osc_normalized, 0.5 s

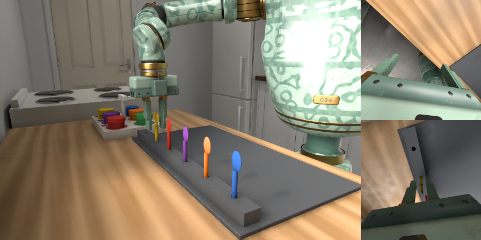R 414 -357 73, 0 0 -100, -85 52 0, 26. L 470 279 187, 0 0 -100, 0 -100 0, 110. Base. Camera 906 28 234, -82 -52 -24, -53 85 -2

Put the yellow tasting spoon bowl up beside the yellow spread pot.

[0.000, 0.001, -0.002, 0.000, 0.000, 0.000, 0.86, 0.000, 0.000, 0.000, 0.000, 0.000, 0.000, -1.00, 0.000, 0.000, 0.000]
